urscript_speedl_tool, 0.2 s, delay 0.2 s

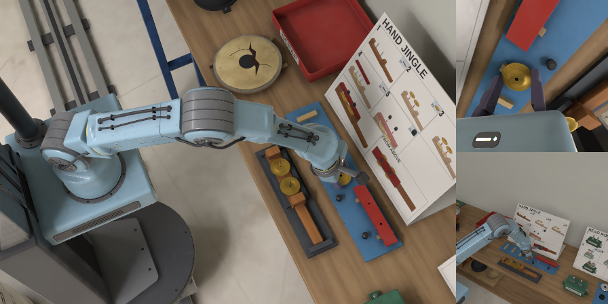R 130 1426 621, 31 94 -11, -34 0 -94, 49. Camera 1454, -9 89 45, 99 10 0

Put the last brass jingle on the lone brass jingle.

speedl(in_tool([-0.072, 0.035, -0.168, -0.07, 0.00, 0.20]), a=5)
rq_move(90)
